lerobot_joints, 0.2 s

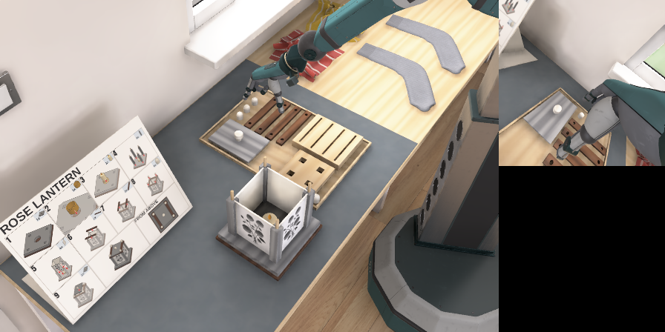R joints 96 66 72 4 16, 3 -708 160, 16 -5 -99, -33 -94 0, 70, tips 16 -12 123, 16 101 125, 6 44 74. Torso joints 780. Base. Camera 1075 -549 1197, -62 -12 -77, -17 98 -1
{"j1.pos": 96.5, "j2.pos": 66.2, "j3.pos": 72.3, "j4.pos": 3.6, "j5.pos": 16.0, "grip.pos": 73, "thumb_x.pos": 15.5, "thumb_y.pos": -12.3, "thumb_z.pos": 122.9, "index_x.pos": 15.6, "index_y.pos": 101.3, "index_z.pos": 125.2, "middle_x.pos": 6.1, "middle_y.pos": 43.5, "middle_z.pos": 74.4, "t1.pos": 779.6, "forward.pos": 0.0, "left.pos": 0.0, "turn_left.pos": 0.0}

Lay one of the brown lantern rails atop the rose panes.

{"j1.pos": 97.8, "j2.pos": 67.6, "j3.pos": 70.4, "j4.pos": 4.0, "j5.pos": 16.1, "grip.pos": 53, "thumb_x.pos": 15.5, "thumb_y.pos": 4.7, "thumb_z.pos": 123.9, "index_x.pos": 15.6, "index_y.pos": 90.3, "index_z.pos": 125.2, "middle_x.pos": 6.1, "middle_y.pos": 43.1, "middle_z.pos": 74.3, "t1.pos": 779.5, "forward.pos": 0.0, "left.pos": 0.0, "turn_left.pos": 0.0}
